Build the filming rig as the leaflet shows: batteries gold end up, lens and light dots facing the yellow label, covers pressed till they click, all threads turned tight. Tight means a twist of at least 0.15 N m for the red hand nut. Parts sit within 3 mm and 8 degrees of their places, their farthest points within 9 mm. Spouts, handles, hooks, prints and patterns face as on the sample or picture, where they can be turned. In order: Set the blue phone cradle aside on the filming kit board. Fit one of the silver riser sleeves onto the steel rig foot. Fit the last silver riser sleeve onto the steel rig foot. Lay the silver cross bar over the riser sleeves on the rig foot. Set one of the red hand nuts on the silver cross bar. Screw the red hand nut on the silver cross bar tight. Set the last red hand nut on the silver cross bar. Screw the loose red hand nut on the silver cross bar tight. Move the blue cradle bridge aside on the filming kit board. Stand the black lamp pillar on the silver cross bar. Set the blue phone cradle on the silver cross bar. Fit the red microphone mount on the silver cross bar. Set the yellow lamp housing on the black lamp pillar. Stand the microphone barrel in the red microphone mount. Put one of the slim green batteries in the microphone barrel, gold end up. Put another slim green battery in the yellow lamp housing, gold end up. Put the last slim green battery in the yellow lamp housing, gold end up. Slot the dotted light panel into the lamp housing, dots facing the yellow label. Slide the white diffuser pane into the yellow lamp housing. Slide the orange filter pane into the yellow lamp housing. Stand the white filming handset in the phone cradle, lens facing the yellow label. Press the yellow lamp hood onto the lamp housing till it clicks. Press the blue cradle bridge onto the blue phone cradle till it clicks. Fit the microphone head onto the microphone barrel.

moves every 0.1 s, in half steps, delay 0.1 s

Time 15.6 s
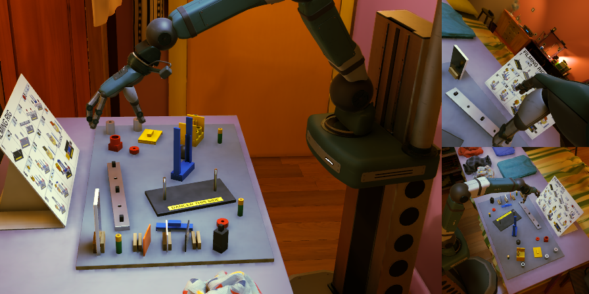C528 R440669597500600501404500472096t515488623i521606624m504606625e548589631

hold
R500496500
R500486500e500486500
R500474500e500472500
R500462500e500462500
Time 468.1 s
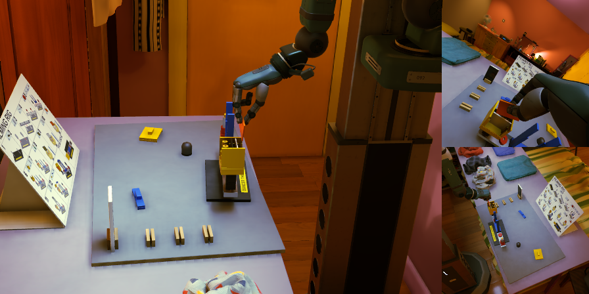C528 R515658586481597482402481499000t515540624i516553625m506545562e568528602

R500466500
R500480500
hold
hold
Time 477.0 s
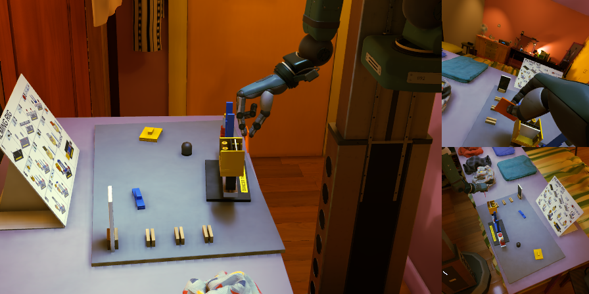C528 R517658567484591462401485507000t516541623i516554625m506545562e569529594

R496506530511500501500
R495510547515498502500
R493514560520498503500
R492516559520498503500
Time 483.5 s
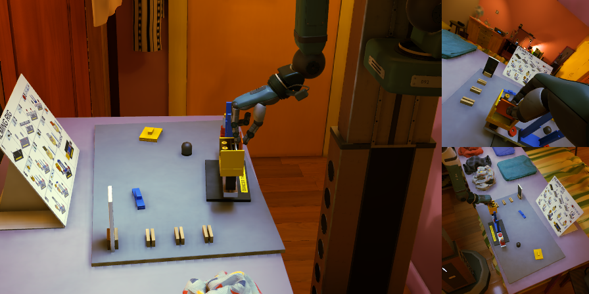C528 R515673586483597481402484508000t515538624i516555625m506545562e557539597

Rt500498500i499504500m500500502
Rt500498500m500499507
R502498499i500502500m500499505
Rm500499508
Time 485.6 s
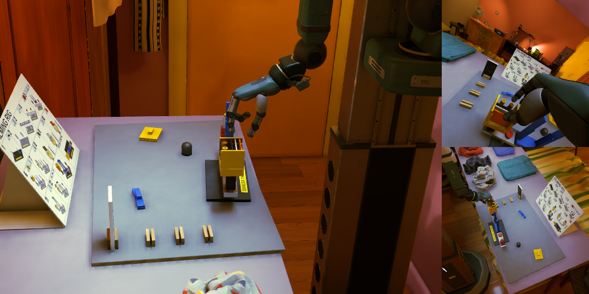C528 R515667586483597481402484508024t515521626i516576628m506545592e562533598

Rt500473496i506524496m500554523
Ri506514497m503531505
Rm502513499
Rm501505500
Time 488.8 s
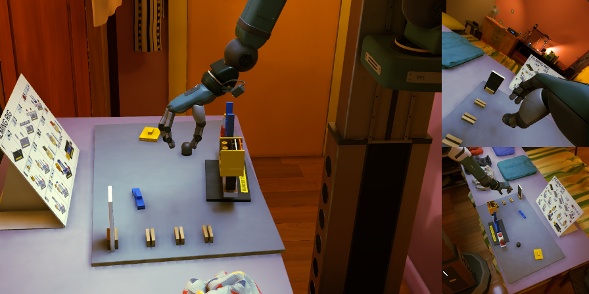C528 R478669569494598483400493493032t515524625i524570626m506571626e554543596

R415518444503494495500t501504499i500495499m500497499
R415518444501494496500t500501500i500499500m500499500
R417516443501494498500t500502500m500498500
R420516446503494497500i500501500
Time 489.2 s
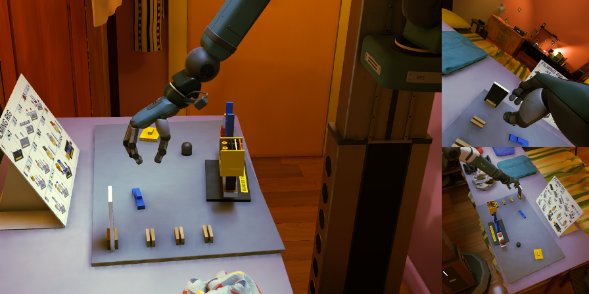C528 R460673557499599485401497488026t515526625i524566625m506568625e547556590

R428516452501494498500
R438518460501496498500
R454524470
R470530482500498500500
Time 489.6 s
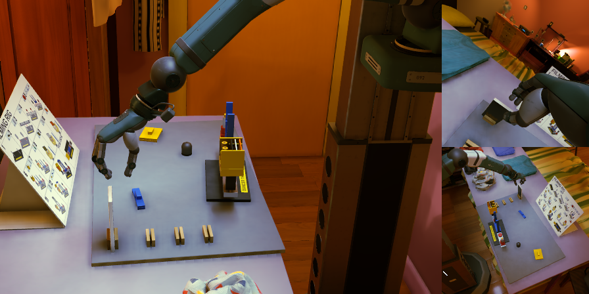C528 R445676547502599487401500485026t515526625i524567625m506567625e542573586

R485530490
R493524496
hold
R501504502
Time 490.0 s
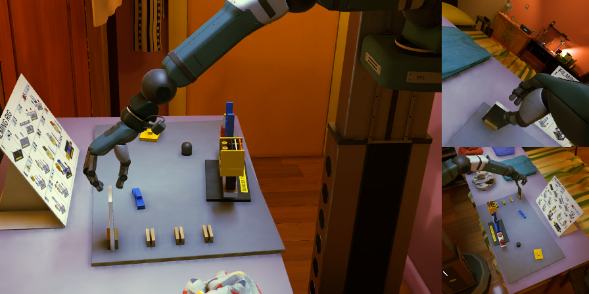C528 R442682545503599487401501484026t515526625i524567625m506567625e540583585

hold
hold
hold
R499512498
R499526498
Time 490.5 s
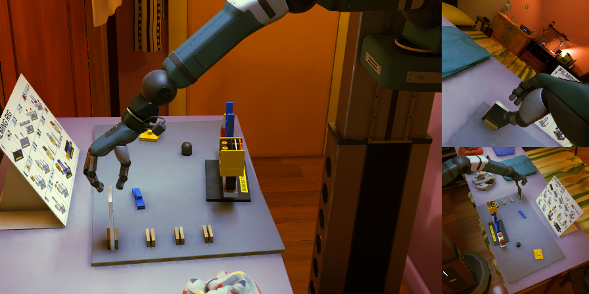C528 R442682545502599487401500484026t515526625i524567625m506567625e540583585

R500540500
R500546500
R500544500
R500536500
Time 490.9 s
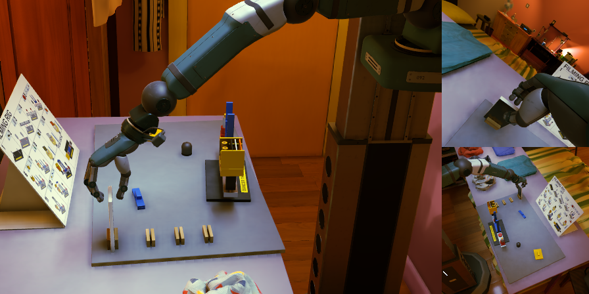C528 R442690545503599487401500484026t515526625i524567625m506567625e539590585

R500528500
R500520500
R500510500
hold
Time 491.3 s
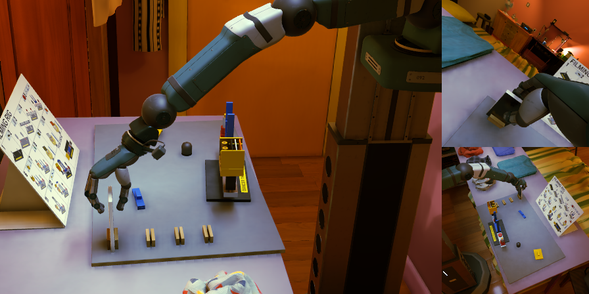C528 R442696545502599487401500484026t515526625i524567625m506567625e539597585

hold
Rt500506500i500495500m500495500
hold
Rt500506500m500495500
Rt500506500i500495500m500495500
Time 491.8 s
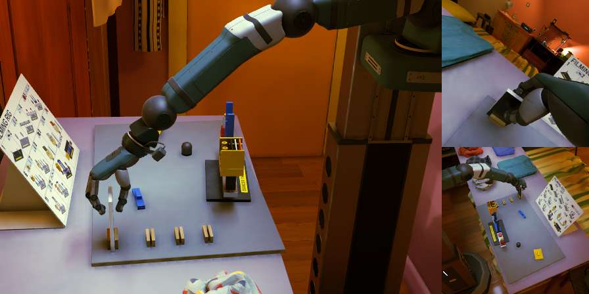C528 R442697545502599487401500484019t515530625i524564625m506564626e539597585

Rt500506500i500495500m500495500
Rt500506500i500495500m500495500
Rt500506500i500495500m500495500
Rt500501500i500495500m500499500
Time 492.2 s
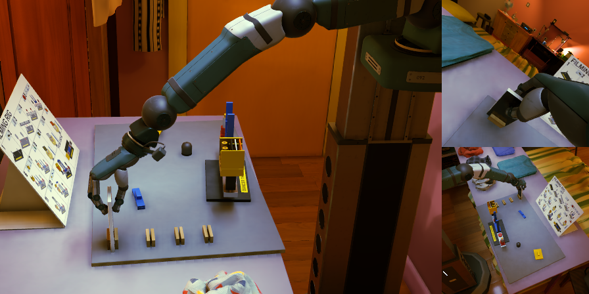C528 R442697545502599487401500484007t515536625i524558625m506558626e539597585

Rt500505498i499498499m500498499
Rt501512495i499496498m500496497
Rt502518493i498495497m500493496
Rt502517493i499493497m500492496
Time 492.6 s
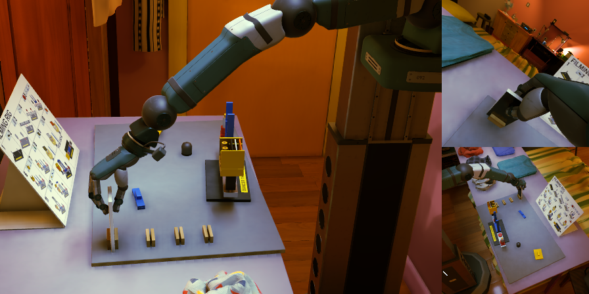C528 R442697545502599487401500484005t515537625i524557625m506557626e539597585

Rt501516494
hold
hold
R500484500
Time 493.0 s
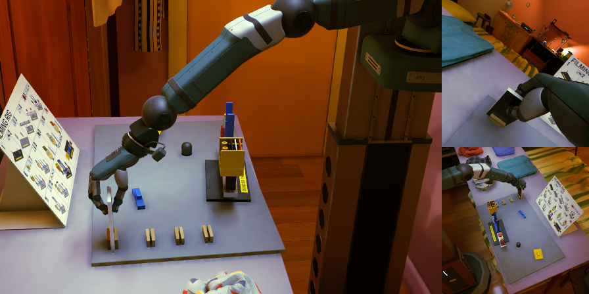C528 R442697545502599487401500484003t515539624i524557625m507557625e539597585

R500468500
R500458500
R501458502
R500466500
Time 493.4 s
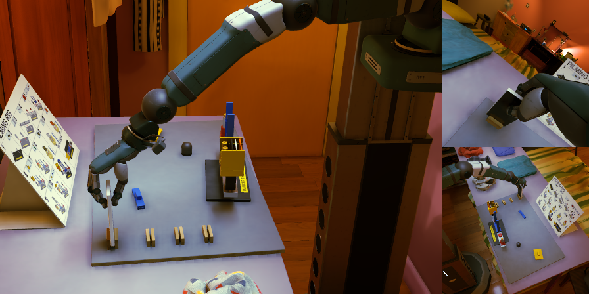C528 R442692545502599487401500484003t515539624i524557625m507557625e539592585

R500476500
R500486500
hold
hold
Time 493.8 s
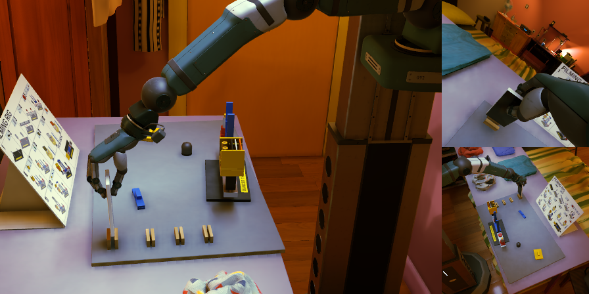C528 R442686545502599487401500484003t515539624i524557625m507557625e539587585

hold
hold
B496500500
B483500500
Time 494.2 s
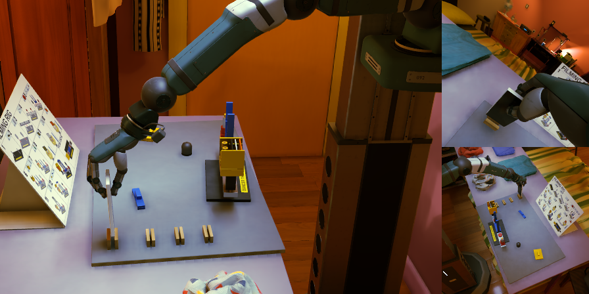C528 R442686545502599487401500484003t515539624i524557625m507557625e539587585

R501498502t502515494 B468500500
B458500499
B458500499
B467500499
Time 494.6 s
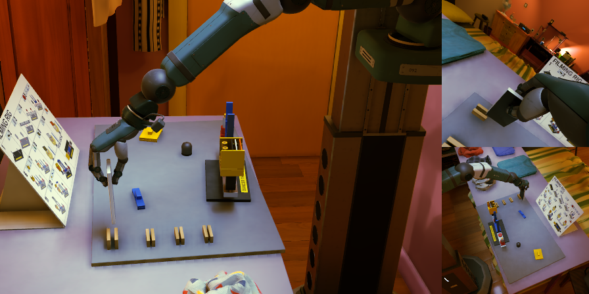C528 R441686560502599487401500484004t516538624i524557625m507557625e538587596

B483500500
hold
hold
hold
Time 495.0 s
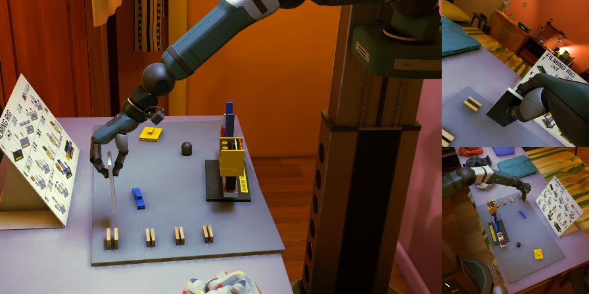C528 R440686566502599487401500484004t516538624i524557625m507557625e537587605

hold
hold
hold
hold
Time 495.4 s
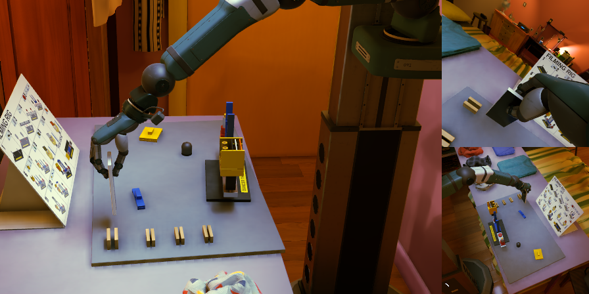C528 R440686566502599487401500484004t516538624i524557625m507557625e537587605

hold
R502480501504496499500
R508464498508490498500
R515458495517478495500
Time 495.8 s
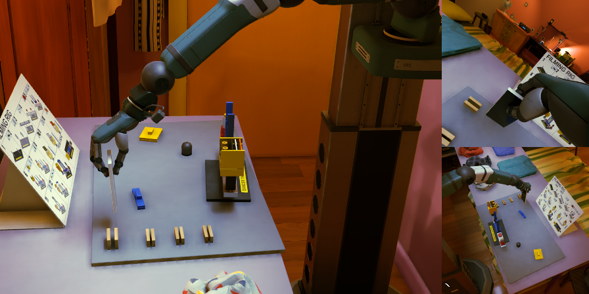C528 R440684566503599489402501482003t516538624i524557625m507557625e537586605

R526466495527464492500
R531472493532454488500
R540478493536448487500
R545480497533444486500
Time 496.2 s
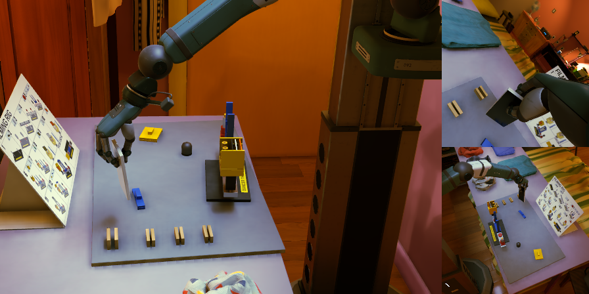C528 R446677565509599511411513457003t516538624i524557625m507557625e539580604

R548482500531442487500
R553484503529442485500
R556484506528442483500
R557484510527442484500
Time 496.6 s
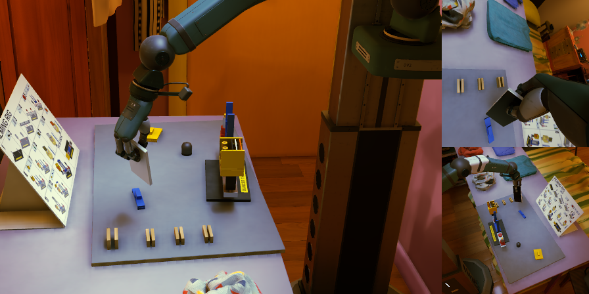C528 R457674567508592537438534429003t516538624i524557625m507557625e541576601

R561484515524440483500
R564482521522438481500
R564480525519440480500
R563478529517440478500t502515495m499491496
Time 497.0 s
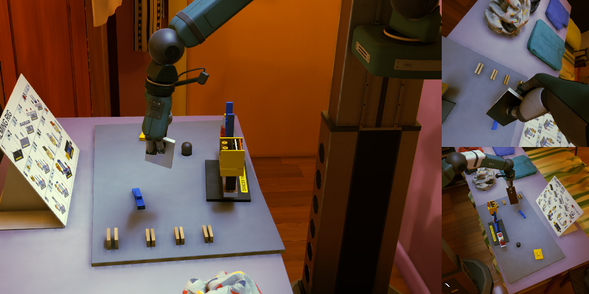C528 R469670571498584554479552418003t516538624i524557625m507557625e543569600

R565478535516438477500
R564474540514438475500
R563470544511440474500
R560468549507442473500
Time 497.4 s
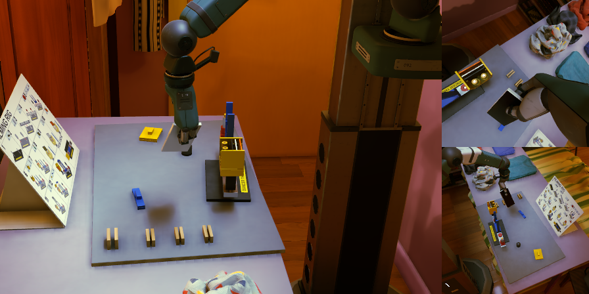C528 R482664579485580559525561425004t516538624i524557625m507556625e547560600

R559466553504440472500
R556462556501442468500
R551458560499442467500
R546454564494444464500
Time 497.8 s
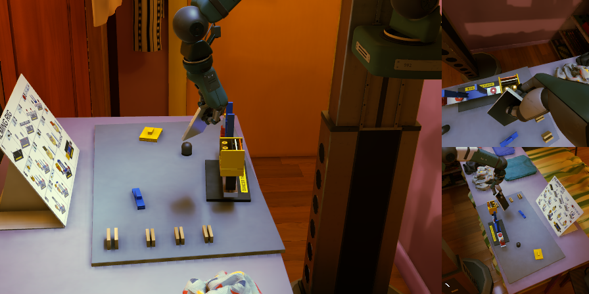C528 R494657590477582552567552447004t516538624i524557625m507556625e551550604

R543452567491446463500
R539452568486448460500
R533454570482452461500
R526458567479460463500
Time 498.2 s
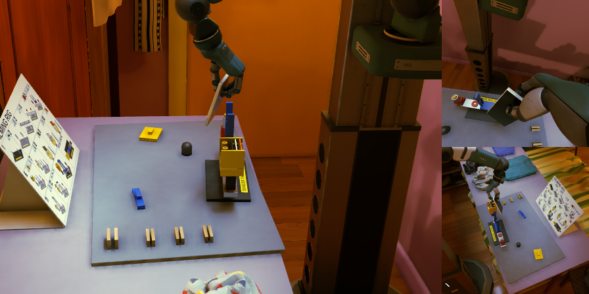C528 R503647604482592535593527476003t516538624i524557625m507556625e554543611

R520464561480466466500
R515472550479474473500
R512480540483480478500
R508494527487488485500
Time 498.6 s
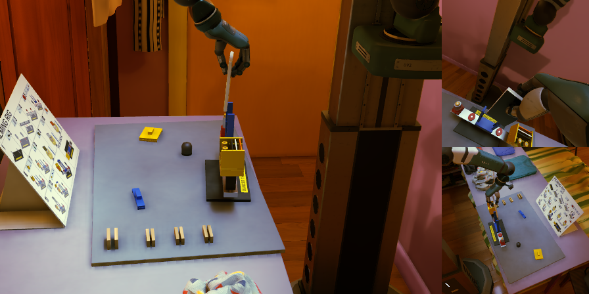C528 R507640616497598517600503497003t516538624i524557625m507556625e553541619

R505506515493494490500
hold
hold
R501500498
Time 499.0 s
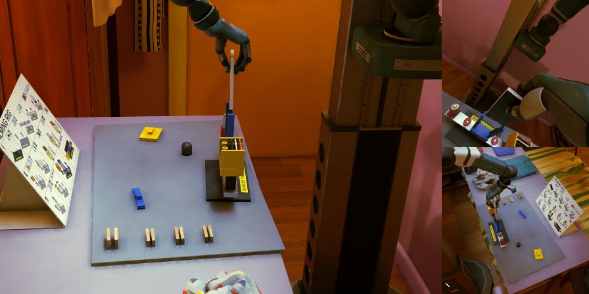C528 R508641619503599513600496502003t516538624i524557625m507556625e552542621

hold
R500500500500500500500
hold
hold
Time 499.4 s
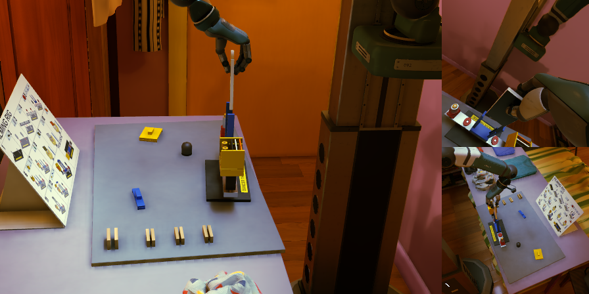C528 R508641619503599513600497502003t516538624i524557625m507556625e552542621

B499500500
B493500500
B483500500
B479500500
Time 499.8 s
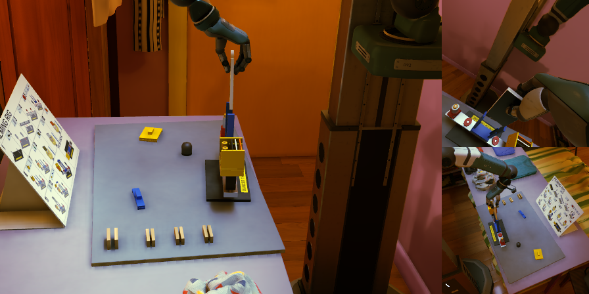C528 R508641620503599513600497502003t516538624i524557625m507556625e552542622

B486500500
hold
hold
hold
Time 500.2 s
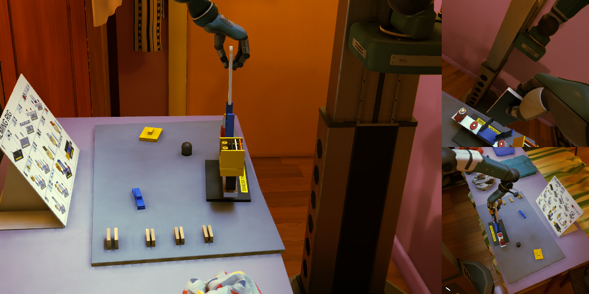C528 R508641626503599513600497502003t516538624i524557625m507556625e551542628

hold
hold
hold
hold
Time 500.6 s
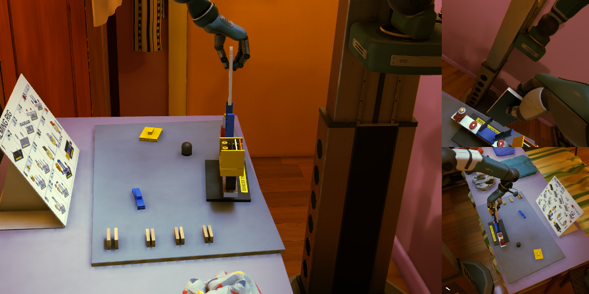C528 R508641626503599513600497502003t516538624i524557625m507556625e551542628

hold
hold
R504498484501496502500
R505496467501492502500
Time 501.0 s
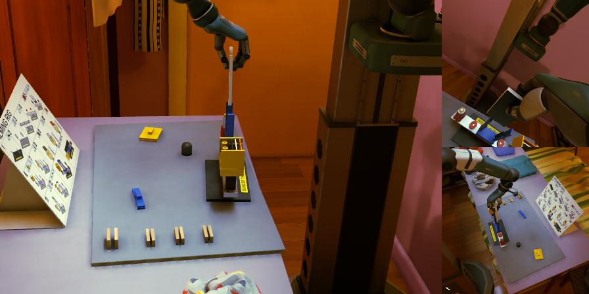C528 R508641625503599513600497502003t516538624i524557625m507556625e551542628

R504498465501492502500
R503502474501494502500
R502502487
hold
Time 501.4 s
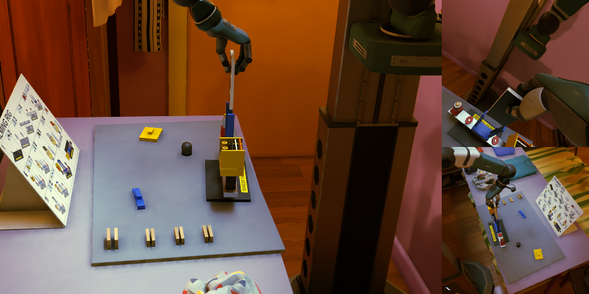C528 R508641619501599513600498507003t516538624i524557625m507556625e552542624

hold
hold
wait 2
R500500500
R500502500
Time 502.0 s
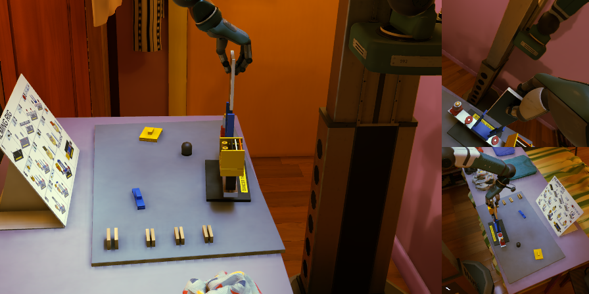C528 R508641619501599513600498507003t516538624i524557625m507556625e552542624

R500504500
R500506500
R500506500
R500506500
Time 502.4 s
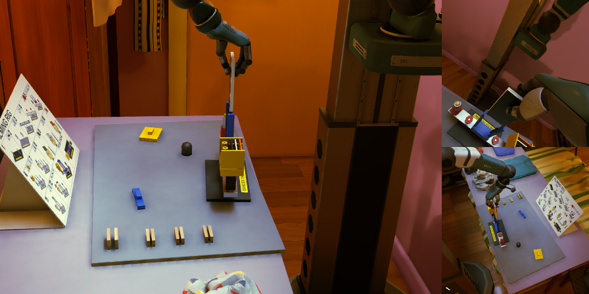C528 R508642619501599513600498507003t516538624i524557625m507556625e552542624

R500506500
R500508500t501515495m499493497
R500508500
R502508499
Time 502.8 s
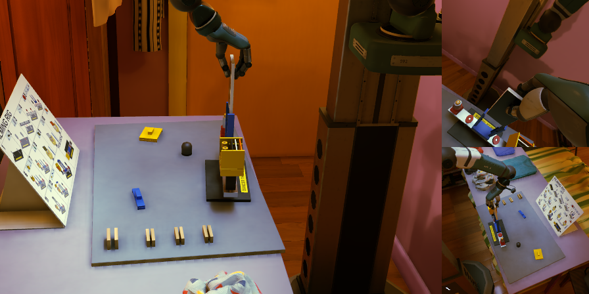C528 R508644619501599513600498507004t516538624i524557625m506556625e551543624

hold
R500502500
hold
hold
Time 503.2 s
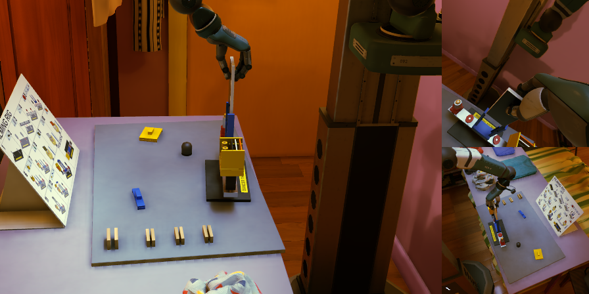C528 R508645618501599513600498507004t516538624i524557625m506556625e551544623

hold
hold
hold
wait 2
R502512499
